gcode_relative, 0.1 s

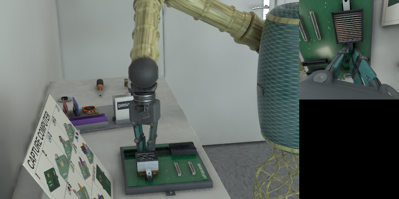R 638 259 58, 0 1 -100, 92 -39 0, 15. Camera 767 1522 626, -11 -94 -31, -99 12 -3

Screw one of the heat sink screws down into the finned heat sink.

G91 G1 X3.1 Y0.0 Z0.0 A-0.2 B-0.2 C11.2 S14.6
